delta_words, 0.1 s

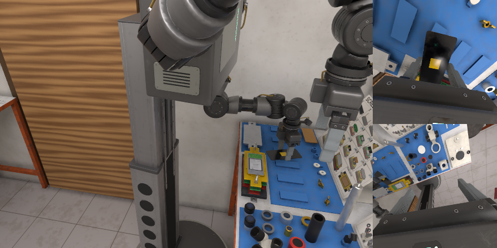R 273 295 430, 0 100 0, -34 0 -94, 110. L 418 689 892, 0 100 0, 12 0 -99, 62. Base. Camera 775, 0 53 85, 100 -1 0

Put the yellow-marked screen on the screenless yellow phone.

R right 1 away 1 tipaway 0 L left 29 near 11 ccw 16 close 9 B500500500
